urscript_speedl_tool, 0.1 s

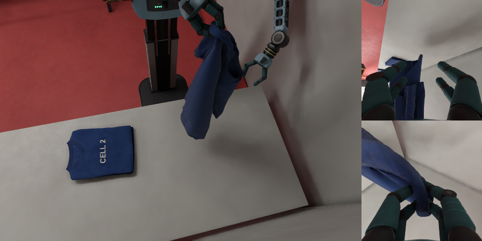R 136 553 509, 75 52 -41, 60 -79 9, 0, tips 17 -8 132, 19 7 133, -19 7 132, -19 -5 132. L 401 1041 656, -47 71 -53, 74 0 -67, 60, tips 19 38 131, 19 -38 131, -19 -38 131, -19 38 131. Base. Camera 1362, 5 93 38, 100 -5 0

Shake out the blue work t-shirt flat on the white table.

speedl(in_tool([-0.004, 0.004, -0.001, 0.06, 0.01, 0.67]), a=5) # right
rq_move(255) # right
set_thumb([0.000, 0.000, 0.000]) # right
set_index([0.000, 0.000, 0.000]) # right
set_middle([0.000, 0.000, 0.000]) # right
set_ring([0.000, 0.000, 0.000]) # right
speedl(in_tool([0.000, 0.000, 0.000, 0.00, 0.00, 0.00]), a=5) # left
rq_move(118) # left
set_thumb([0.000, 0.000, 0.000]) # left
set_index([0.000, 0.000, 0.000]) # left
set_middle([0.000, 0.000, 0.000]) # left
set_ring([0.000, 0.000, 0.000]) # left
set_base([0.000, 0.000, 0.00])
